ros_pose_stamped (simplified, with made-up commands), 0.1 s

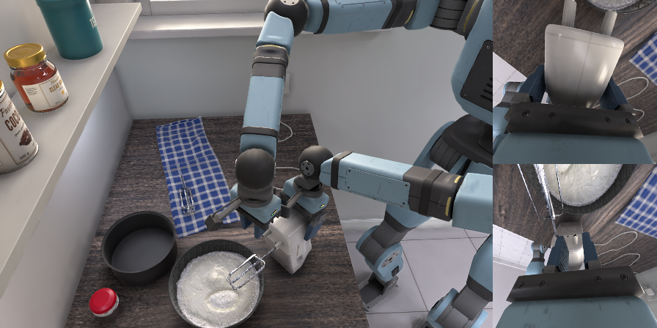R 711 -216 221, 0 -1 -100, 20 -98 1, 26. L 595 -204 154, 26 2 -97, 9 -100 0, 86. Camera 982 140 842, -41 -59 -70, -81 59 -2
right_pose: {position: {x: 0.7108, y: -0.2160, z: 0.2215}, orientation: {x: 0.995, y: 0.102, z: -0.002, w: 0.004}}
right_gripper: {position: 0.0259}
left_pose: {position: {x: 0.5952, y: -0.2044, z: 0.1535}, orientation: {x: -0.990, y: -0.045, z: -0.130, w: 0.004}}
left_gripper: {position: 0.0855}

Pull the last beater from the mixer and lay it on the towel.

right_pose: {position: {x: 0.7069, y: -0.1818, z: 0.2193}, orientation: {x: 0.998, y: 0.056, z: 0.000, w: 0.002}}
left_pose: {position: {x: 0.5953, y: -0.2045, z: 0.1539}, orientation: {x: -0.990, y: -0.045, z: -0.130, w: 0.005}}
left_gripper: {position: 0.0755}
